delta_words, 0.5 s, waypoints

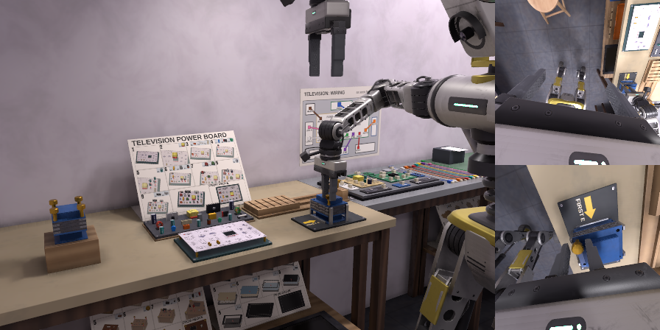R 253 387 1272, 0 100 0, -42 0 91, 28. L 152 -3 834, 0 100 0, -19 0 98, 110. Base. Camera 489, 0 22 98, 100 2 0

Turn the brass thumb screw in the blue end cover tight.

R right 0 cw 3 close 18 L right 0
